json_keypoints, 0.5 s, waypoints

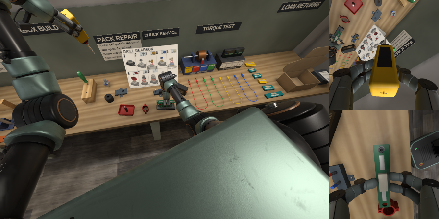R 537 -254 86, 0 -1 -100, -92 39 0, 20, tips 0 -20 130, 12 16 131, -12 16 131. L 703 55 584, 47 -41 -78, 86 39 32, 36, tips 0 27 145, 12 -26 146, -12 -26 146. Base. Camera 116 -30 819, 44 -22 -87, -45 -89 0
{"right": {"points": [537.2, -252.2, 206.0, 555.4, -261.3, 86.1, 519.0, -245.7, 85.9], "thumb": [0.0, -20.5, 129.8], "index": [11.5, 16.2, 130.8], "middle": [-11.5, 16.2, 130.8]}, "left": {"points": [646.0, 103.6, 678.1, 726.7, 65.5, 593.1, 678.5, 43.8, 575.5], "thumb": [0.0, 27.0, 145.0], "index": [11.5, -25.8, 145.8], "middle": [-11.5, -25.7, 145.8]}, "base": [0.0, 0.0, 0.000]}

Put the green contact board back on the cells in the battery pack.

{"right": {"points": [535.8, -250.7, 199.4, 548.2, -257.3, 79.6, 525.1, -247.5, 79.3], "thumb": [0.0, -13.5, 125.9], "index": [11.5, 10.2, 127.8], "middle": [-11.5, 10.2, 127.8]}, "left": {"points": [645.5, 103.8, 679.2, 719.9, 62.8, 592.0, 684.6, 46.8, 579.0], "thumb": [0.0, 0.2, 134.1], "index": [11.5, -4.8, 139.0], "middle": [-11.5, -3.9, 138.0]}}
